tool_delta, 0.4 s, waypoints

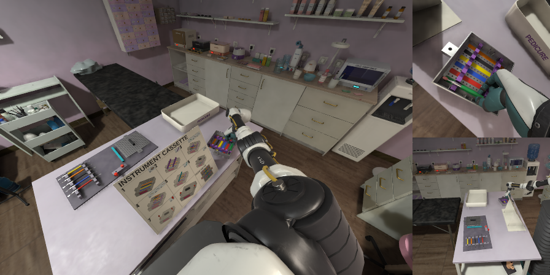R 172 683 619, 29 92 -24, -81 37 45, 0, tips 15 37 124, 16 57 125, 6 45 63, -10 43 56, -22 42 51. Base. Head -40 45. Camera 712, 0 71 70, 100 0 0

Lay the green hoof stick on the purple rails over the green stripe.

R499502504500500500500t501508498i501493498m500499500r500500500l500500500 B500500500
